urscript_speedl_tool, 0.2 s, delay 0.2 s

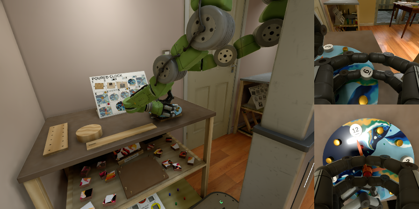R 24 303 845, -5 100 9, 96 3 27, 0, tips 18 -7 130, 18 6 130, -18 8 123, -18 -7 123. L 84 313 755, 90 30 31, 33 0 -94, 0, tips 18 9 126, 18 -5 124, -18 -16 129, -18 17 130. Base. Camera 1211, -2 34 94, 100 5 0

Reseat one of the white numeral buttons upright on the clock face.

speedl(in_tool([0.000, 0.000, 0.000, 0.00, 0.00, 0.00]), a=5) # right
rq_move(255) # right
set_thumb([0.000, 0.000, 0.000]) # right
set_index([0.000, 0.000, 0.000]) # right
set_middle([0.000, 0.000, 0.000]) # right
set_ring([0.000, 0.000, 0.000]) # right
speedl(in_tool([0.000, 0.000, 0.000, 0.00, 0.00, 0.00]), a=5) # left
rq_move(251) # left
set_thumb([0.000, 0.040, 0.019]) # left
set_index([0.000, -0.059, 0.029]) # left
set_middle([0.000, -0.055, 0.040]) # left
set_ring([0.000, 0.060, 0.040]) # left
set_base([0.000, 0.000, 0.00])
